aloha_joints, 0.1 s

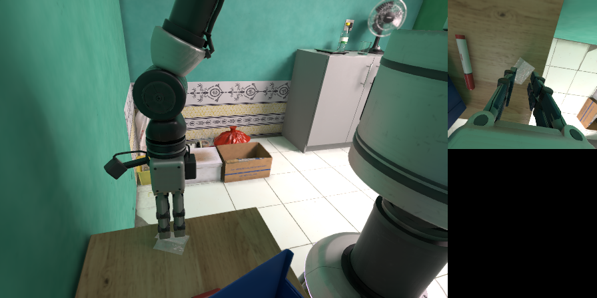R joints -62 80 76 2 23 -6, 273 459 618, -1 1 -100, 92 -40 -1, 32. Torso joints 53. Camera -50 585 968, 70 -53 -48, -58 -81 5
[-1.077, 1.402, 1.329, 0.030, 0.409, -0.110, 0.27, 0.053]

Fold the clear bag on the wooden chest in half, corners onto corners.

[-1.079, 1.403, 1.331, 0.020, 0.404, -0.575, 0.29, 0.053]
